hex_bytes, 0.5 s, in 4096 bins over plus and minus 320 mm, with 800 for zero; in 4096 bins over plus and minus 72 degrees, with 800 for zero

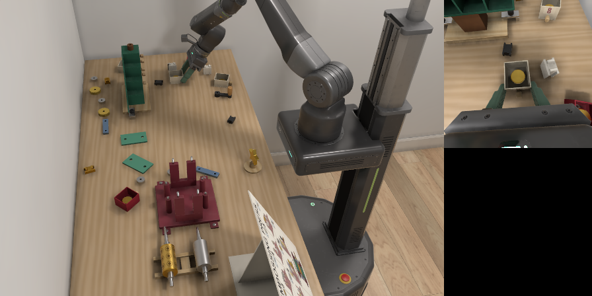R -141 1076 1635, -56 82 -10, -18 0 98, 52. Base. Camera 1097, 1 67 74, 100 -2 0

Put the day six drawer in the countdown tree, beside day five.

8427F67C78088067FC94D800800800
